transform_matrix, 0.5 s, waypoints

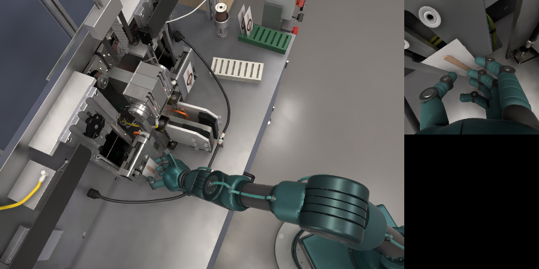R 529 562 55, 56 53 -64, 41 -85 -34, 22, tips 0 -40 145, 35 14 147, 12 -1 140, -12 1 141, -35 -17 119. Camera 227 425 1035, 35 -4 -94, -37 -92 -10
matrix: 0.719 0.410 0.561 0.529 0.069 -0.845 0.530 0.562 0.691 -0.342 -0.636 0.055; gripper: 0.022; thumb: 0.000 -0.040 0.145; index: 0.035 0.014 0.147; middle: 0.012 -0.001 0.140; ring: -0.012 0.001 0.141; little: -0.035 -0.017 0.119

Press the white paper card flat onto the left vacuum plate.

matrix: 0.719 0.410 0.561 0.530 0.070 -0.846 0.529 0.564 0.691 -0.342 -0.637 0.063; gripper: 0.027; thumb: 0.000 -0.045 0.144; index: 0.035 0.015 0.146
